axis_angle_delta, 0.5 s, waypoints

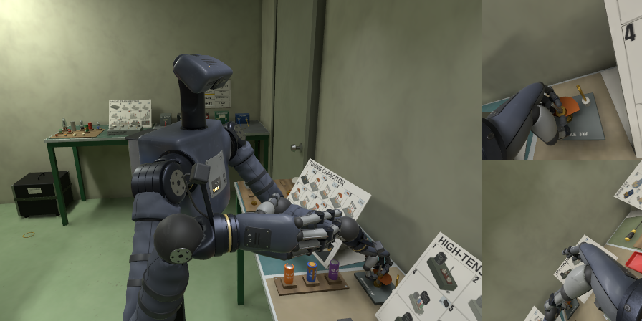R 423 -315 455, 32 95 -4, 95 -32 -1, 96, tips 15 -12 123, 21 106 124, 4 106 125, -13 107 122, -28 104 102. L 618 118 34, 17 -7 -98, -69 -72 -7, 9, tips 17 -29 107, 18 -62 108, 6 -44 67, -10 -42 60, -21 -40 54. Base. Camera 489 -833 711, -32 89 -32, 94 33 0

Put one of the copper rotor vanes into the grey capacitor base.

right position: 0.0 0.0 0.0
left position: 0.0 0.0 -2.1; rotation: -0.28 -0.94 -0.19 0.1; gripper: 1.3; thumb: 0.0 0.3 0.0; index: 0.0 -0.3 -0.1; middle: 0.0 0.0 0.0; ring: 0.0 0.0 -0.1; little: 0.0 0.0 0.0
base: 0.0 0.0 0.0
